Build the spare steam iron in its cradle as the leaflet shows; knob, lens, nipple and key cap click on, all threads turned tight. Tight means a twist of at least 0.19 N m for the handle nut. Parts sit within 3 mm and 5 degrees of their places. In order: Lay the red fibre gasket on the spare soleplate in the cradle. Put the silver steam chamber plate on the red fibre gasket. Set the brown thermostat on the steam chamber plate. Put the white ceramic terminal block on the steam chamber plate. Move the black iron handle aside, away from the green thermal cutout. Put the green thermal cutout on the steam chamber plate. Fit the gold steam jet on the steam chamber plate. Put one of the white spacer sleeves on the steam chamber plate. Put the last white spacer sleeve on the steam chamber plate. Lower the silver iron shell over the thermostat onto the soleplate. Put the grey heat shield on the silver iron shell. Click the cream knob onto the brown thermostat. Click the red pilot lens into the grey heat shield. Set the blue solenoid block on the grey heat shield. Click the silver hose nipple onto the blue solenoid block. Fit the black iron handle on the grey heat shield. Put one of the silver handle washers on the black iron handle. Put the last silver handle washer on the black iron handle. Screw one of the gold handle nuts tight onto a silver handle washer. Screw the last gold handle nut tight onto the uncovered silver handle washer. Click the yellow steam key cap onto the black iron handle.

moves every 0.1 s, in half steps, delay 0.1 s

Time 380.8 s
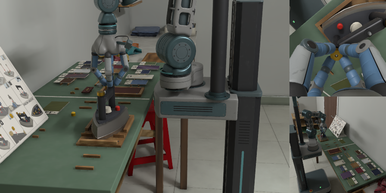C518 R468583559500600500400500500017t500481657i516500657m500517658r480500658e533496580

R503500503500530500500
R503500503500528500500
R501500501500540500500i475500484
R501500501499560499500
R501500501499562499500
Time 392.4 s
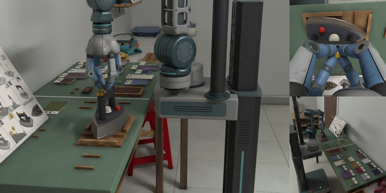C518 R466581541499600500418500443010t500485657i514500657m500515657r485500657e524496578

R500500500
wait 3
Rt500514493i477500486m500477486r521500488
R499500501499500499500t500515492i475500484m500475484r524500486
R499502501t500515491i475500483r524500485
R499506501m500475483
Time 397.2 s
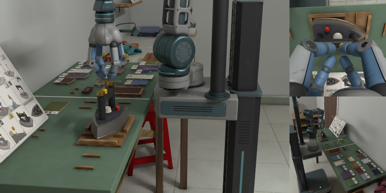C518 R468571545499600500418499443019t500481657i519500657m500519657r481500657e530496582

R519456524i501500500r499500500
R513470518
R508482509
hold
hold
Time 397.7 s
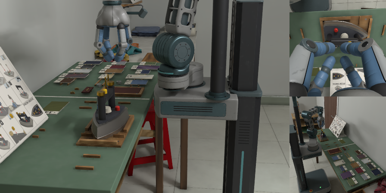C518 R473560550500600500418499443021t500480658i520500657m500520657r480500657e536498586

hold
hold
hold
hold
hold
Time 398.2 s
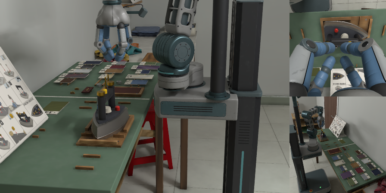C518 R473560550500600500418500443021t500480658i520500657m500520657r480500657e536497586

hold
hold
hold
hold
hold
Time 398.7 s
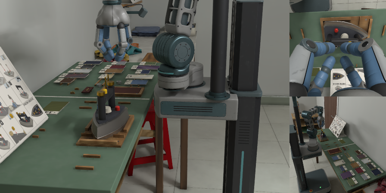C518 R473560550500600500418500443021t500480658i520500657m500520657r480500657e536497586

done
